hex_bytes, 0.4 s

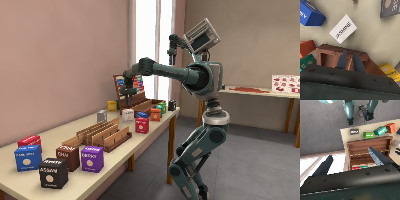R 191 5 1461, 0 100 0, -36 0 -93, 110. L -151 295 1171, -1 100 0, -90 -1 43, 21. Base. Camera 405, 0 22 98, 100 -2 0

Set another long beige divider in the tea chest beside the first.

800800800800800800000CBA7B17FB800800800CE9800800800
